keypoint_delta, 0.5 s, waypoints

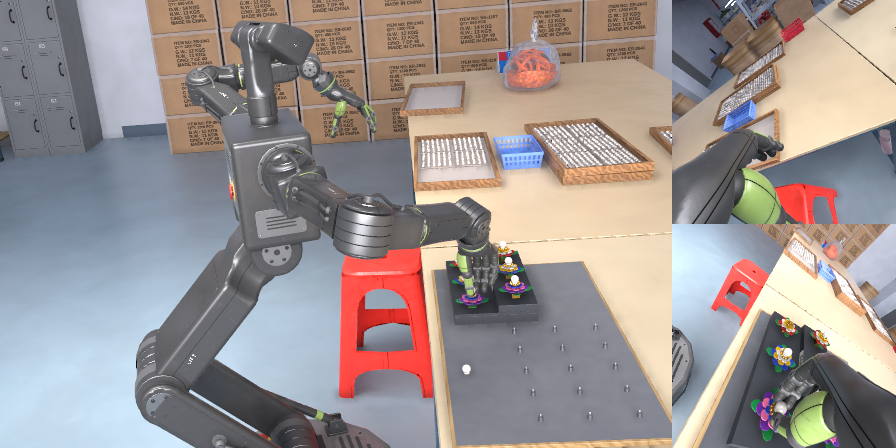R 216 741 1527, -1 100 -1, 27 1 96, 10, tips 14 34 124, 21 58 126, 4 59 125, -13 52 122, -27 55 109. L -1 561 2230, 0 100 0, -98 0 -21, 96, tips 15 12 123, 21 -106 124, 4 -106 125, -13 -107 122, -28 -104 102. Base. Camera 815, -3 35 94, 100 9 0

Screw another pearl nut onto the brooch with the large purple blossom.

R499501500498499485505499514t501493500i500509499m500508500r500514500l500513500 L500500500 B500501500
